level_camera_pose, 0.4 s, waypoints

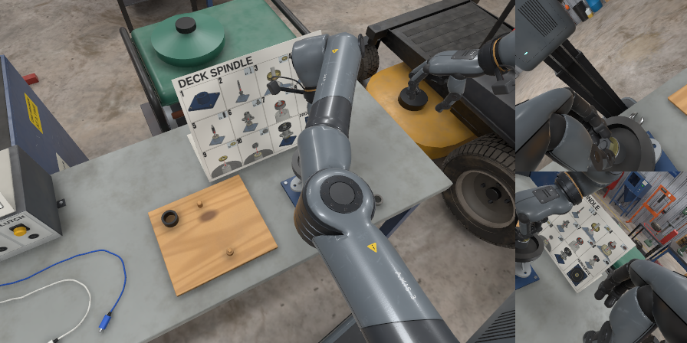R 365 537 515, 0 100 1, -73 -1 69, 44, tips 17 17 123, 26 77 125, 6 77 125, -13 40 67. L 130 635 439, -3 100 0, -46 -1 89, 12, tips 16 -29 123, 25 -59 125, 6 -56 124, -14 -43 56. Base. Camera 822, -1 85 52, 100 1 0
R591634379500600501427499569044t500500500i500500500m500500500r500500500 L533659360497600500454499589012t500500500i500500500m500500500r500500500 B500500500

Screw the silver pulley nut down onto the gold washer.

R591634379500600501427499569043i500499500 L533659360497600500450499587010
